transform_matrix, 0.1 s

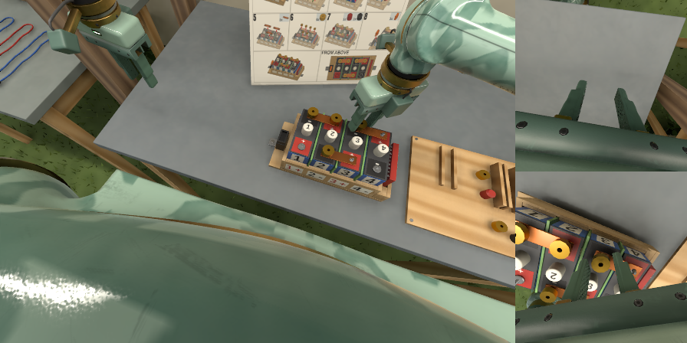R 458 -117 113, 0 0 -100, 57 -82 0, 34. L 373 368 174, 0 0 -100, 13 99 0, 42. Base. Head 19 68. Camera 118 19 498, 36 12 -92, 32 -95 0
right matrix: 0.822 0.569 -0.002 0.458 0.569 -0.822 -0.003 -0.117 -0.004 0.001 -1.000 0.113; gripper: 0.034
left matrix: -0.991 0.134 0.001 0.373 0.134 0.991 0.002 0.368 -0.001 0.002 -1.000 0.174; gripper: 0.042
base: 0.000 0.000 0.000
head: 0.329 1.179

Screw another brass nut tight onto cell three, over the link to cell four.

right matrix: 0.685 0.729 0.002 0.459 0.729 -0.685 -0.002 -0.116 0.000 0.003 -1.000 0.113; gripper: 0.000
